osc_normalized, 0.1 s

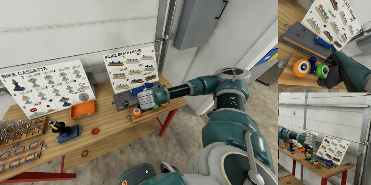R 425 -206 77, -5 -17 -98, 96 -29 0, 36, tips 15 12 125, 15 79 125, 6 45 62, -10 43 56, -22 42 51. Base. Head -23 48. Camera 125 -35 577, 62 -26 -74, -39 -92 0

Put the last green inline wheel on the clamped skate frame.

[-0.003, -0.003, -0.012, 0.000, 0.000, 0.000, 0.58, 0.000, 0.000, 0.000, 0.000, 0.000, 0.000, 0.000, 0.000, 0.000, 0.000, 0.000, 0.000, 0.000, 0.000, 0.000, 0.000, 0.000, 0.000, 0.000, 0.000]
